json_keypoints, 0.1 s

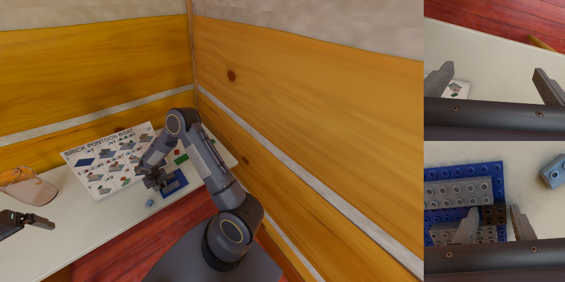R 486 -82 767, -1 0 -100, 15 99 0, 43. L 441 299 1031, 0 0 -100, 0 100 0, 110. Base. Camera 32 -53 1524, 50 -46 -73, -68 -74 0
{"right": {"points": [486.8, -81.8, 886.5, 481.3, -113.1, 766.6, 490.5, -50.6, 766.5]}, "left": {"points": [441.4, 299.1, 1151.4, 441.2, 364.2, 1031.4, 441.1, 234.2, 1031.3]}, "base": [0.0, 0.0, 0.000]}

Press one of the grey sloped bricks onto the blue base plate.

{"right": {"points": [486.6, -81.6, 892.2, 481.1, -112.9, 772.2, 490.3, -50.4, 772.1]}, "left": {"points": [441.3, 299.2, 1151.1, 441.2, 364.2, 1031.2, 441.2, 234.2, 1031.1]}, "base": [0.0, 0.1, 0.000]}
